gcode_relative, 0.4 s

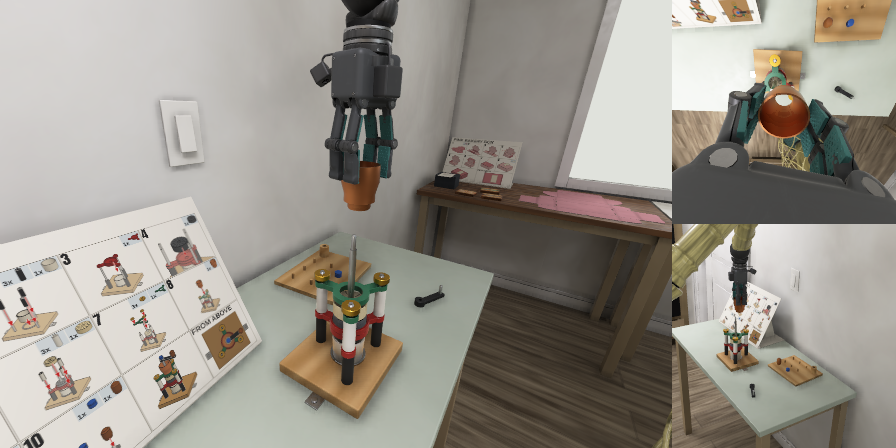R 735 -206 344, -1 0 -100, -74 -68 0, 56. Base. Camera 769 244 423, 0 -94 -35, -100 -1 3

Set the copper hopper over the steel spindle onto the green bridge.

G91 G1 X4.2 Y22.4 Z-33.9 A0.0 B0.0 C0.0 S51.7
